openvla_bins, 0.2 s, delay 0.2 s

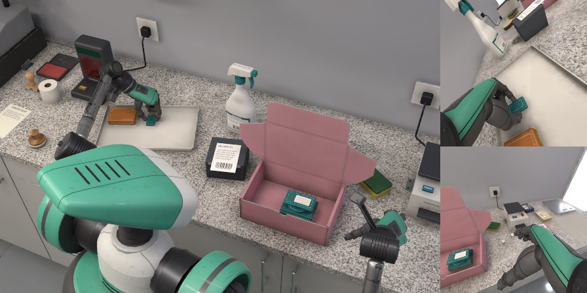R 350 187 1283, -23 22 95, 88 -38 30, 96, tips 15 -12 123, 21 106 124, 4 106 125, -13 107 122, -28 104 102. L -240 -98 1889, 5 69 72, -100 -2 8, 13, tips 15 -28 124, 15 -67 125, 7 -44 70, -10 -40 61, -21 -40 56. Base. Camera 1295, -5 -69 -72

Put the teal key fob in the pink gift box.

128 128 128 128 128 128 255 128 128 128 128 128 128 128 128 128 128 128 128 128 128 128 128 125 124 128 128 128 1 128 128 128 128 128 128 128 128 127 128 127 127 128 128 127 128 128 128
